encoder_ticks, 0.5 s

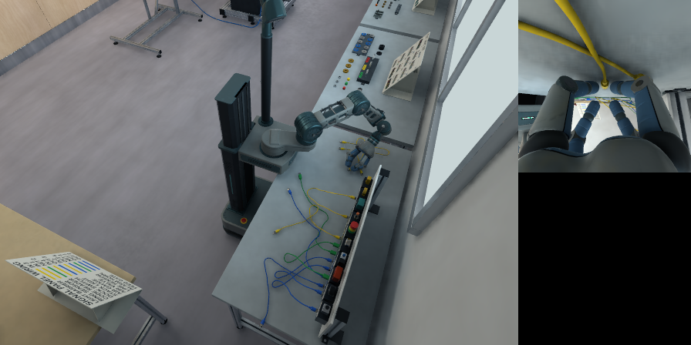R joints -21 -23 66 78 75 75 48, 476 119 34, -36 -69 -63, 43 -72 55, 33, tips 0 -26 157, 26 0 157, 0 25 158, -26 0 157. Torso joints 577. Base. Camera 452 -1027 1385, -25 54 -81, 91 41 -1
1813,1784,2796,2931,2902,2901,2595,33,0,-26,157,26,0,157,0,25,158,-26,0,157,577,0,0,2048

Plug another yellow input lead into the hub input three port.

1791,1813,2803,2939,2858,2887,2636,19,0,-19,157,19,0,157,0,18,158,-20,0,157,577,0,0,2048
